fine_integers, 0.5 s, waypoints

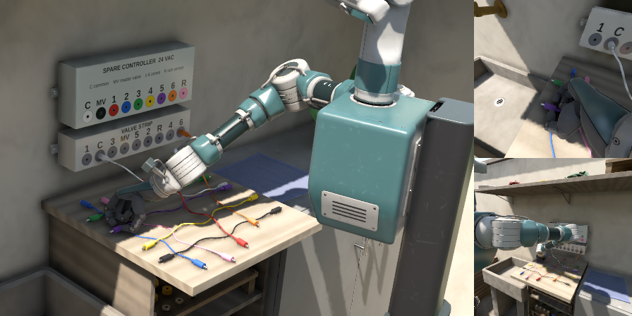R 608 -49 2, 8 46 -88, 98 -19 -1, 10, tips 17 29 106, 17 65 108, 7 43 74, -10 40 66, -21 39 60. Base. Camera -290 1286 864, 39 -84 -38, -89 -45 9
60796,-4940,246,-21436,-17643,-5226,1033,1742,2897,10634,1741,6534,10791,665,4328,7380,-968,4045,6600,-2141,3875,5958,0,0,0

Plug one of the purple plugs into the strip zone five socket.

60803,-4867,-698,-21444,-17644,-5249,420,1756,3358,10479,1776,6029,10617,666,4327,7179,-967,4045,6400,-2141,3975,5758,0,1,-1
